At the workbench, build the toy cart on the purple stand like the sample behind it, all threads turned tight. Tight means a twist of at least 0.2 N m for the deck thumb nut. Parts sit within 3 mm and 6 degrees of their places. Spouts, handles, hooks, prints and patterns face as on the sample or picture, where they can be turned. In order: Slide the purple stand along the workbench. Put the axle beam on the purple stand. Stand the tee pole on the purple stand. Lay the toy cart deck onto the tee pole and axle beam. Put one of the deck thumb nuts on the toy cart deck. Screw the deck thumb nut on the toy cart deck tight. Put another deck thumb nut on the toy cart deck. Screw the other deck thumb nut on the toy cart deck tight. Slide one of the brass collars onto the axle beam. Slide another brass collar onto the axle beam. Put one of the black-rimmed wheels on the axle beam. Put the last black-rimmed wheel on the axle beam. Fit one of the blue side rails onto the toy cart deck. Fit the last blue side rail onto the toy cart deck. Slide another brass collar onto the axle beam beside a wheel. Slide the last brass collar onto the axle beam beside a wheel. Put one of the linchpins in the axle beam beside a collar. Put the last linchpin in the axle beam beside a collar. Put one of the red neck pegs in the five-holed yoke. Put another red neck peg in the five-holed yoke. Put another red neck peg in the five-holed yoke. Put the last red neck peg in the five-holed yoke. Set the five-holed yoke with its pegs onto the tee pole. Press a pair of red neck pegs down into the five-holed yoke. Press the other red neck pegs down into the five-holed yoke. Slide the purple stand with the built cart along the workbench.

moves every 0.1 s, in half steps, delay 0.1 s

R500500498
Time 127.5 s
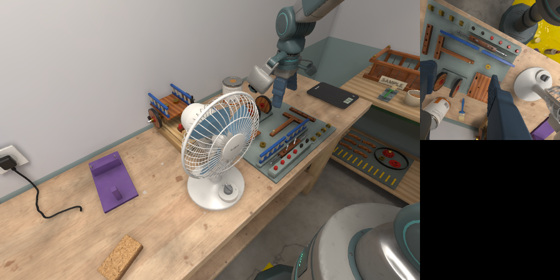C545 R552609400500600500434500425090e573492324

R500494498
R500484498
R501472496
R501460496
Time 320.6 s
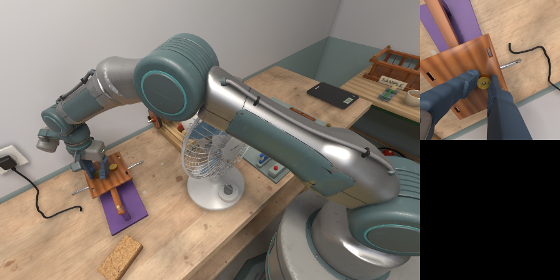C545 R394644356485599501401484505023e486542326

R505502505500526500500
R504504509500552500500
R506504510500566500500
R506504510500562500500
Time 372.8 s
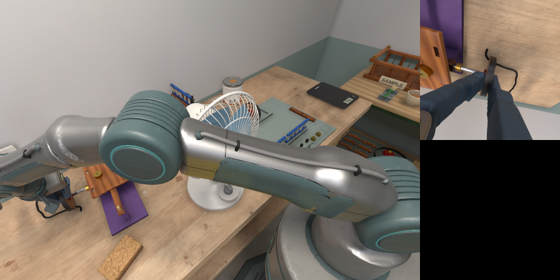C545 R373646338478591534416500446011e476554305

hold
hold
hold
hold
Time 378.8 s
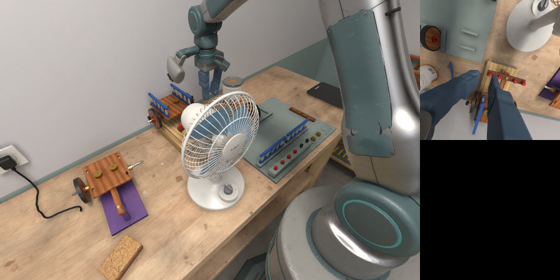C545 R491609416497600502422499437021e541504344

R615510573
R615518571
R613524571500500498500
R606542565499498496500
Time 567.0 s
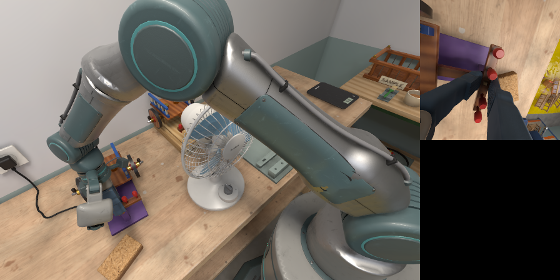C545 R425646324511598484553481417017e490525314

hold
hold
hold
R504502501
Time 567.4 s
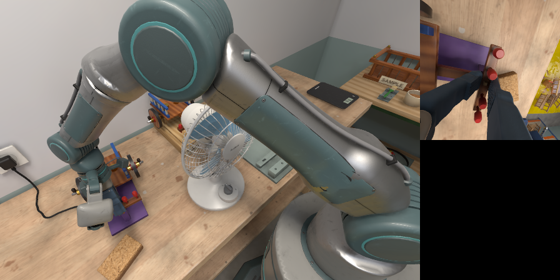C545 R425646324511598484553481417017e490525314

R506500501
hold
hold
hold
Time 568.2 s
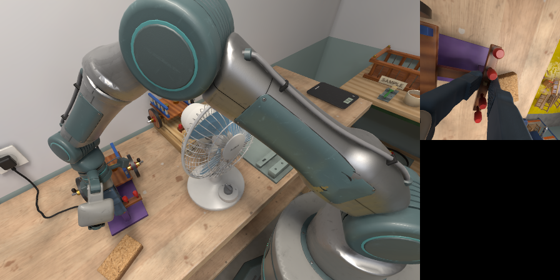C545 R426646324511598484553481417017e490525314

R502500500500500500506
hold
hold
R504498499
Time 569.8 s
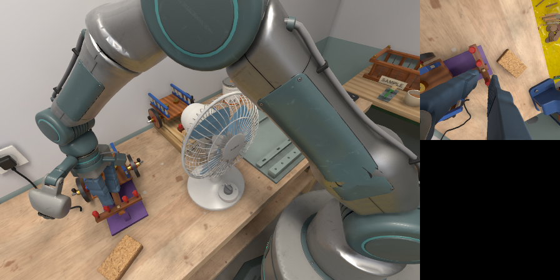C545 R423630324499599486490486402023e499514311

R492494500504582499500
R490496500504582499500
R492498500505584497500
R494506499505566497500
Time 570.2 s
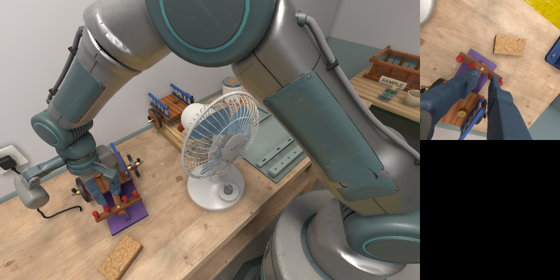C545 R420629324493599492431490428023e500512309

R498518500502534498500
R500522500
hold
hold
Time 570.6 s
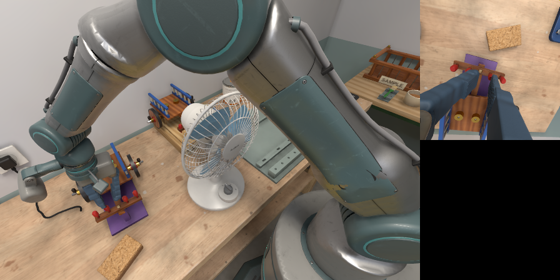C545 R419632323493600495416492446023e499514308

R504500499
hold
hold
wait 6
R502512502500502500518
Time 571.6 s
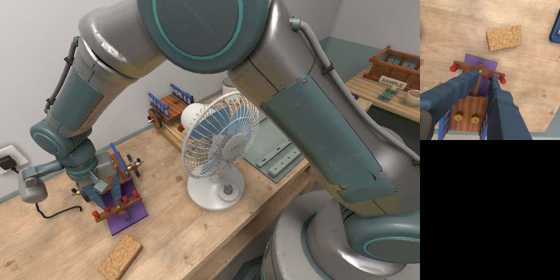C545 R419632323493600495417492446023e499514308

R500524502500504500500
R500528502
R502522500502502502500
R504516501
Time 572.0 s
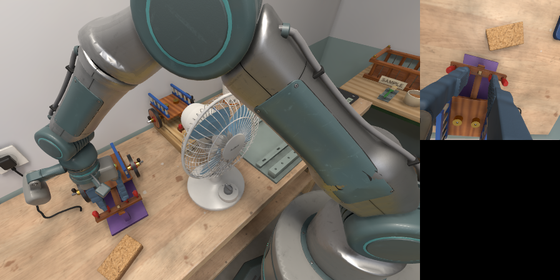C545 R419636324493600495416492447041e497515309

R504520499500500500500
R504526499498498500500
R504526499
R504526499500498500500
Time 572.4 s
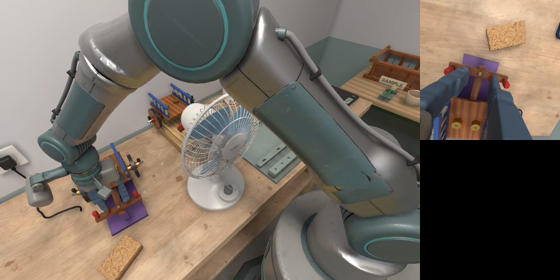C545 R419638324493600496416492447041e496516309

R504526499
R502520498
hold
hold
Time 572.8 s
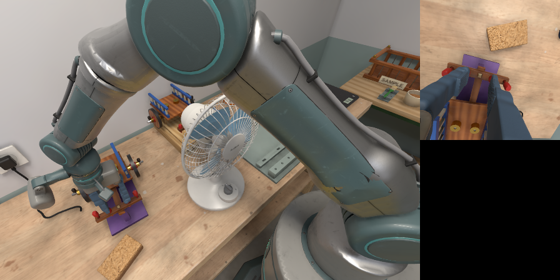C545 R419640324494600496416492446041e495517309

R502502498
R502488498
R502474498
R504466501
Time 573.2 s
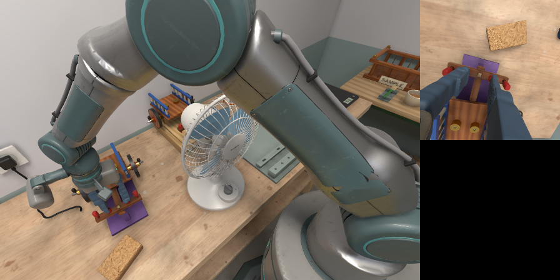C545 R419639324494600496416492446041e496517309

R504476501500500502500
hold
hold
hold
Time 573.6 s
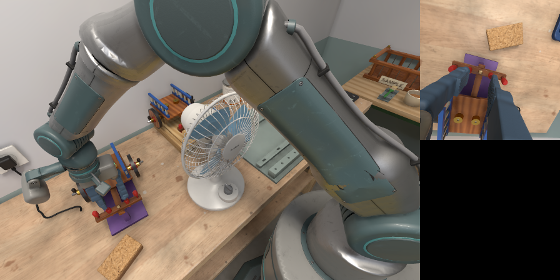C545 R419634324493600495416491446041e498514309

hold
R495500495497500503540
R486500489496500507540
R480500487496500509540
R480502487496502509540
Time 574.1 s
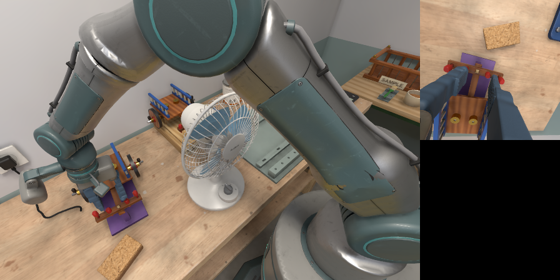C545 R418634323491599494416489446044e498515309

R486508491496502507525
R491516494497500503500
R497520497
R500518498
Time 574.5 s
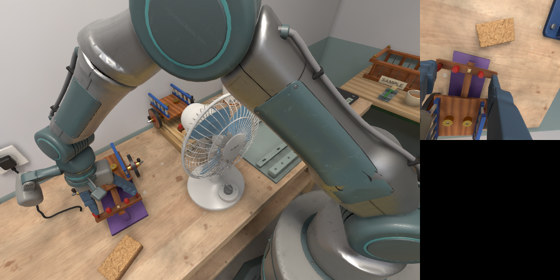C545 R414636321486599491417484447090e497516308

R504518499
R504524499
R504528499
R505526497
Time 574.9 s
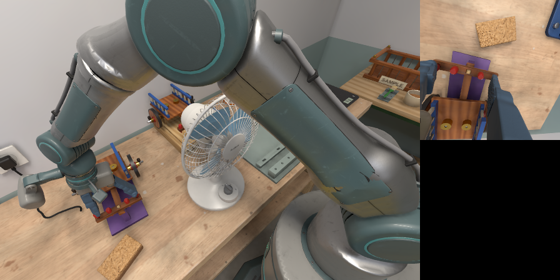C545 R414638321487599492417484447090e495517309

R505526497
R502524498
R502522498
hold
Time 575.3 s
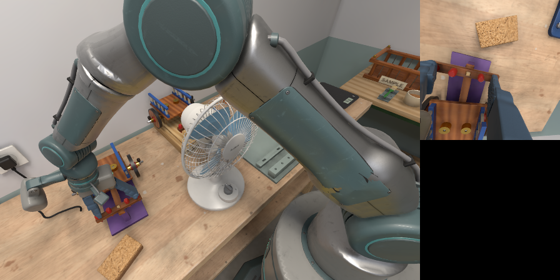C545 R414640321487599492417485447090e494518309

R502522498497500503500
hold
hold
R502508498
R502494498
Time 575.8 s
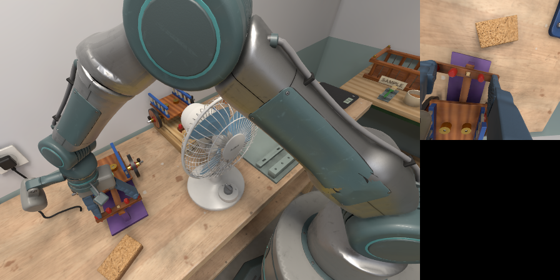C545 R414641321487599493416485447090e494518309

R502470498
R505452495
R522464468503500505500
R538498441507502506500
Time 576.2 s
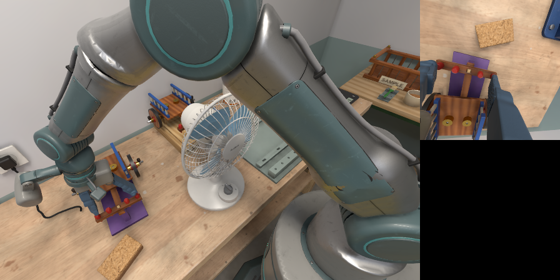C545 R415634320486599492417483447090e497515308

R536534443507502506500
R522554466503500503500
R511556488
R505540497
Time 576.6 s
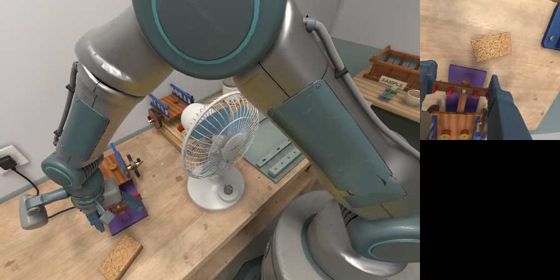C545 R420640311483598495417483447090e500512303

R504520499
hold
hold
hold
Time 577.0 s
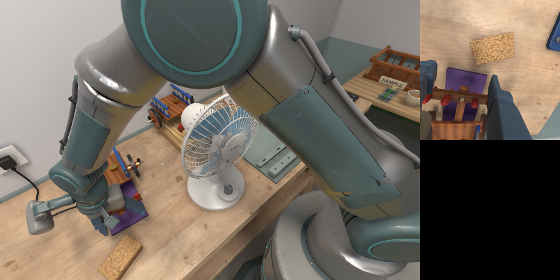C545 R421645310483598495417483447090e497514303

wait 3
R502510500
R502522502
R500536502
R500542502
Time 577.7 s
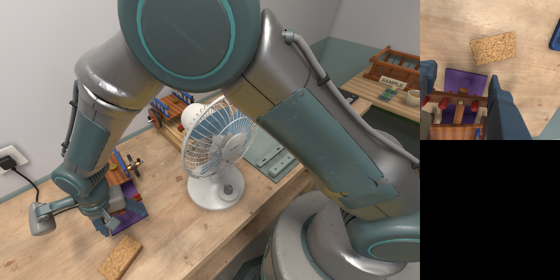C545 R420648311483598495417483447090e496515303

R502550500
R502552502
R502548502
R502538502
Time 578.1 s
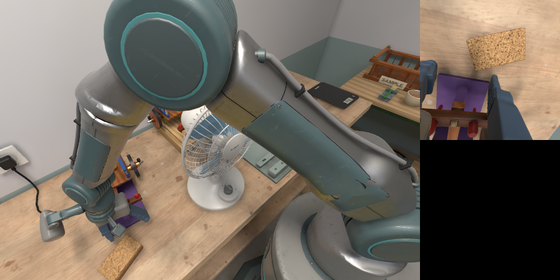C545 R420658311483598495417483447090e491521304

R502534500
R502530500
R500524502
R496514507
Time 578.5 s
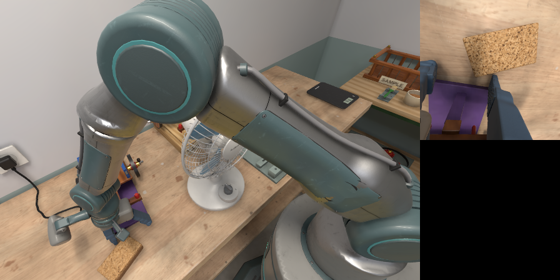C545 R420665311483598495417483447090e487525305

R495508513
R494504517
R490502524
R481502537502498500500
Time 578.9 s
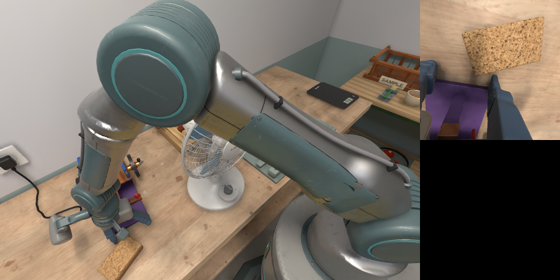C545 R419666312483598495417483447090e486527306

R474502551
R466504560503496503500
R469504556
R469504554503494503500
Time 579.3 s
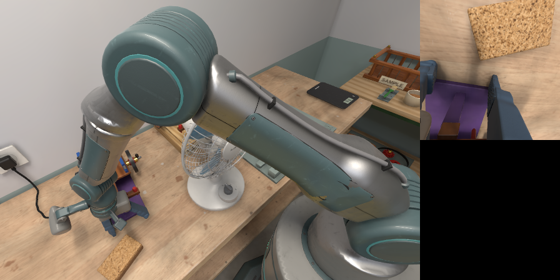C545 R415666319484599494417484447090e485530309

R470504553
R470504549
R474504541
R480504534503494505500
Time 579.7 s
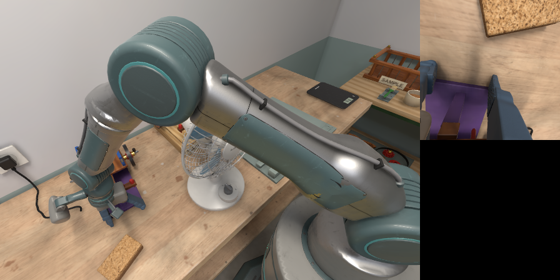C545 R411666326484599494417484447090e484533313

R486504527
hold
hold
R493502515
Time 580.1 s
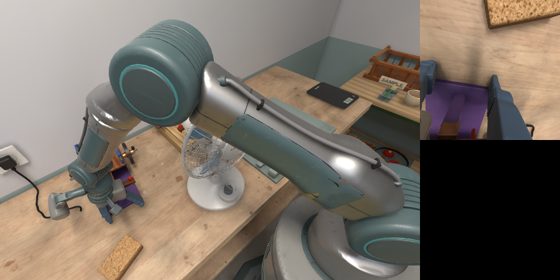C545 R410666328484599494417484447090e483535315

R496502507
R502496500
R507482495
R510464490
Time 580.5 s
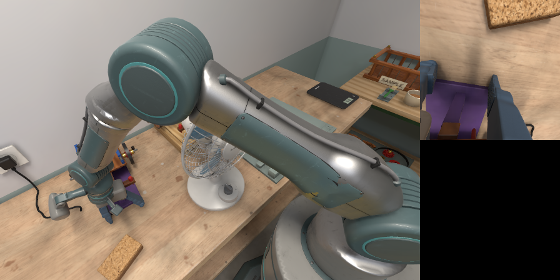C545 R410665328483598495417483446090e484534314

R509446488
R506438491
R505432495
R505432495
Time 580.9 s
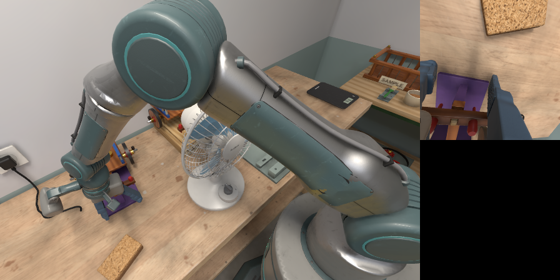C545 R411656326482598495419483445090e488527312

R507432495
R510430494
R523422491
R536416488
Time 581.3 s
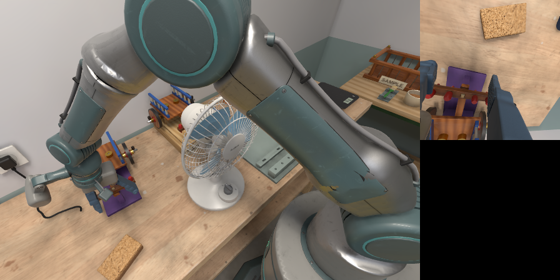C545 R413640325482598495419483444090e495518310

R546416488
R546424488
R535444492
R524464493
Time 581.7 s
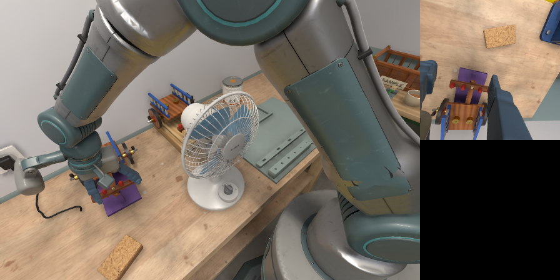C545 R421623323482598495419482444090e507507307

R513484497
hold
hold
hold
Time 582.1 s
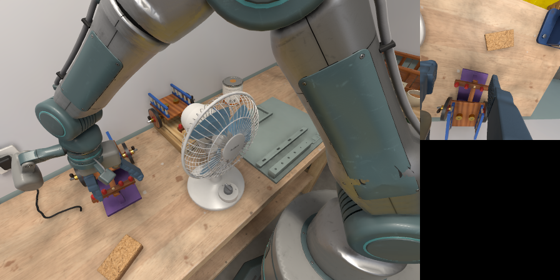C545 R423620322482598495419483444090e511504306

hold
hold
hold
hold
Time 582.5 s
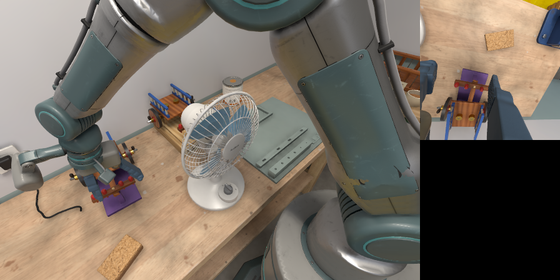C545 R423620322483598495419483444090e510504306

hold
hold
hold
hold
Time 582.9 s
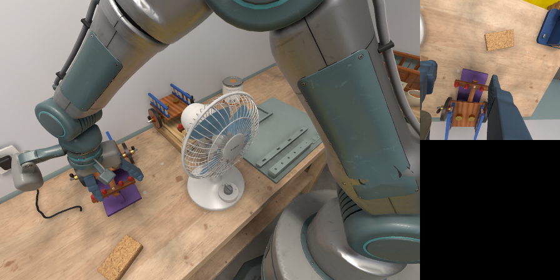C545 R423620322483598495419483444090e510504306

done
